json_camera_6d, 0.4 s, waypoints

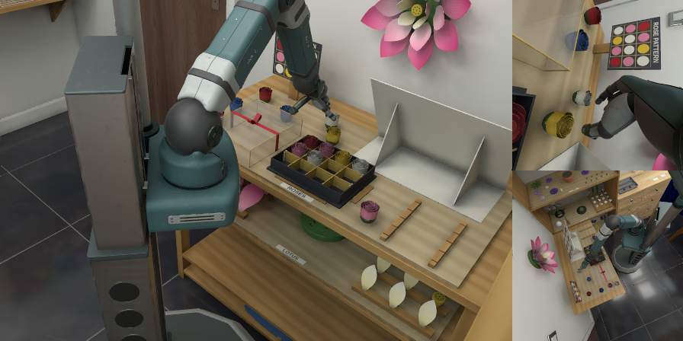R 236 -188 1539, 60 59 54, -12 -60 79, 32, tips 15 14 124, 15 79 126, 6 43 74. Base. Camera 859, 5 -80 -59
{"arm": {"position": [0.236, -0.188, 1.539], "rotation": [-0.792, 0.539, 0.287, -0.120, -0.598, 0.792], "gripper": 0.032, "thumb": [0.015, 0.014, 0.124], "index": [0.015, 0.079, 0.126], "middle": [0.006, 0.043, 0.074]}, "base": [0.000, 0.000, 0.000]}

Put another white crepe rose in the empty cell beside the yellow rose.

{"arm": {"position": [0.256, -0.216, 1.602], "rotation": [-0.775, 0.567, 0.277, -0.158, -0.600, 0.784], "gripper": 0.032, "thumb": [0.015, 0.014, 0.124], "index": [0.015, 0.079, 0.126], "middle": [0.006, 0.043, 0.074]}, "base": [0.000, 0.000, 0.000]}
